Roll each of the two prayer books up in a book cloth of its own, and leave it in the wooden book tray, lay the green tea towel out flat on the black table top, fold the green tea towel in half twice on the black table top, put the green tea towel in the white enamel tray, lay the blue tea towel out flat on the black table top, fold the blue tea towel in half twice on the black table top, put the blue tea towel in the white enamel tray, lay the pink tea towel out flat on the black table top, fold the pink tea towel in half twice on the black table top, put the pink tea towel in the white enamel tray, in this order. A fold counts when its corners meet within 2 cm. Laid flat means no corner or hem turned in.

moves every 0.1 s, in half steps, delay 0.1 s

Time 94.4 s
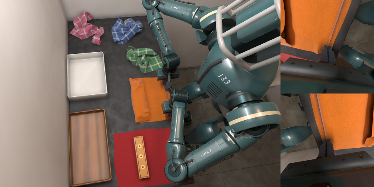C565 R548761386500600500401500485001e527689456 L555762342500600500599500515002e548710267

R486466498 L488468498500500498500
R484462498499500496500 L484462498
R480460499 L479456497499500496500
R477458497501500496500 L479456497501500496500
R475460495501500496500 L477460495501500496500
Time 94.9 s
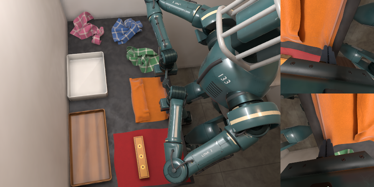C565 R543750385504600500401504486001e527682457 L550751341503600501599497515002e545704266

R475464495501500496500 L475464495499500494500
R473468498501500496500 L473468496499500494500
R471472498501500496500 L471470496501500496500
R467472494501500494500 L469470494501500496500
R463472495501500494500 L465472495501500494500
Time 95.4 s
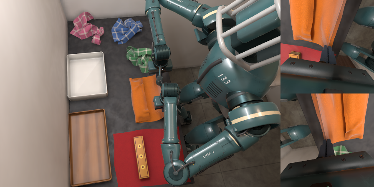C565 R535741384509600501401509486001e527677457 L542743340508600501599492515002e544698265

R461474495501500494500 L463474495501500494500
R461476495501500494500 L461476493499500494500
R459480494501500494500e495484491 L460478491499500492500
R459484494501500494500 L459482494501500492500e492474501
R459486496501500494500 L461488493501500494500e494462499
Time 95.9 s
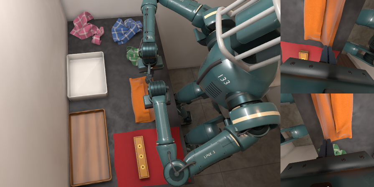C565 R525736382514599502402515486001e526673455 L533737339515599502598485515002e542694265

R459492496501500494500e492502487 L461492493501500494500e494468503
R461502495501500494500 L461500493501500494500
R461504495503500494500 L461502493501500494500
R459504496503500494500 L461504493501500494500
R459506496501500494500 L459506494501500492500
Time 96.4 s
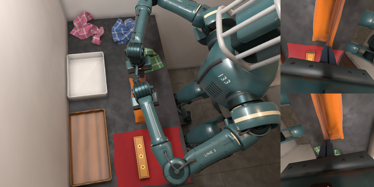C565 R515735381521598503403521486001e523674451 L522737337521598503597479515002e541690266

R459508496501500494500 L459508494499500492500
R461510495501500494500 L461510493499500494500
R461512495501500494500 L463512493501500494500
R463514495501500494500 L465514493501500492500
R467514496501500494500 L469514494501500494500
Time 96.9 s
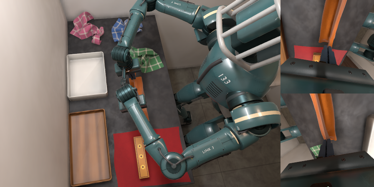C565 R504738379528596503405528486001e520676444 L511739335528596504595472515002e538690271

R471516498503500494500 L471514496501500494500
R473518498503500494500 L473518496499500494500
R475520497501500494500 L477522495499500494500
R477526497501500494500e493508477 L479526495499500494500
R478530499501500496500 L479530495501500494500
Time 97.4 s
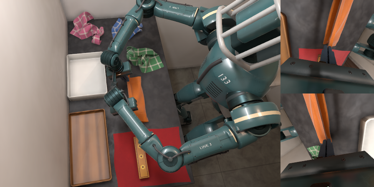C565 R497743378534594505407534486001e518680438 L504744334534594505593466515002e537692276

R480532499501500496500 L481534495501500494500
R482536498501500496500 L483536496499500494500
R486536500501500496500 L488534498499502496500
R490532501501500496500 L492534497499502496500
R496530501501500496500 L495532497499500496500
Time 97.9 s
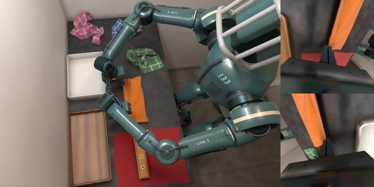C565 R492753377539592505409539487001e516685432 L500754334539592505591461514002e536696282

R498530500 L498532498
R498530502502500498500 L498530498500500498500
R498528502 L500530498499500496500
R500524500500500498500 L500524498
R500520502500500498500 L500518498500500498500
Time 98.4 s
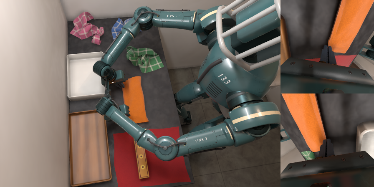C565 R492760377541591506410542487001e516689429 L499761334541591506590458514002e536699286

L500510498
hold
hold
R500500502502500500510 L500502498500500500510
R498500500502500500508 L500500500500500500508
hold
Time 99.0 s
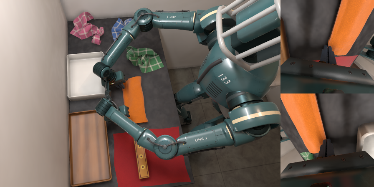C565 R492761378542591506410542487010e516690428 L499762333542591506590458513010e536700286

hold
R500498500500500500510 L500500500500500500510
R500498498 L498500500
R500498498500500500509 L498498500500500500512
R498496498 L498494500
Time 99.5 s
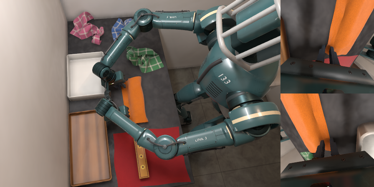C565 R492761377542591506410542487022e516690428 L499762334542591506590458513022e536699287

R496492499498500502500 L496490501498500502500
R494486499499498504500 L494486499499500504500
R494482501501498506503 L494484499499500506504
R494480501501500506500e499482508 L494482499501500506500
R494480501499500506500e499480510 L496480501501500506504
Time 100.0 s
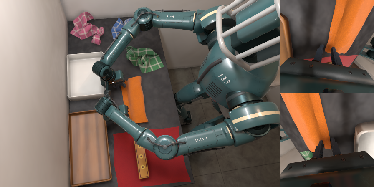C565 R491757377538592506409539486025e516687429 L498758333538592506591461514026e536697285

R497480506499500506500e500484514 L499480504499500506500
R501478510499500508503e503484524 L503482506499500508507
R502478518499500508500e507480533 L505484509499500510500
R501476524499500510500 L506482511497500510508
R500474532498500512500 L508480515498500512500
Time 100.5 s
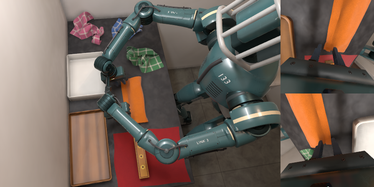C565 R490752380532595505406532486028e517682436 L498754335532595505594468514041e536695281

R501470536498500512500 L511480521498500512509
R503472540498500512500 L513480522498500512500
R504472542498500512504 L511480525498500514509
R504472544498500512500 L511482525500500514500
R502472544498500512500 L513482524500500512508
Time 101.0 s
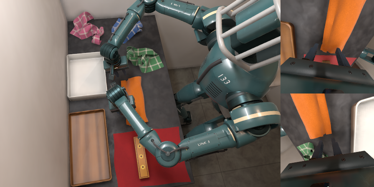C565 R491743392518598503403519485032e523677451 L502748341518598503597482514063e536692279

R502474542500500512500 L513484522498500512500
R503476540500500512500 L511486523498500512506
R503478536499500510500 L511486521499500510500
R502482532499500508500 L510486517499500508503
R500486526499500506500 L508490513499500508500
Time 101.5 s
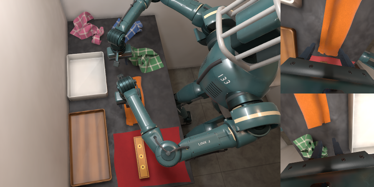C565 R492737402508600502401508485032e530674462 L505744347508600501599492515080e535690279

R500490518499500506500 L506494511499500506500
R501494510
Re502490502
hold
hold
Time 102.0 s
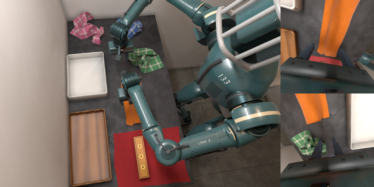C565 R492735405505600501401505485032e532673465 L505743348505600501599495515080e535690280

L503502508
L508508515500500502500
L511512523
L514514528500500502503
L514516530500500502500
